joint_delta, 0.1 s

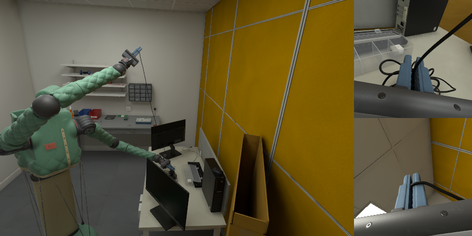R joints 125 -9 -70 83 -24 -33 22, 453 515 1234, 13 74 66, 51 52 -68, 3. L joints 147 141 -146 88 137 -21 -93, 497 875 115, 98 10 -19, 10 -100 -1, 8. Torso joints 825. Camera 1577 -396 1236, -60 73 -33, 76 65 4

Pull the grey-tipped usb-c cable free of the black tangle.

R492501496515495489497497 L502490497487370468622501 T499
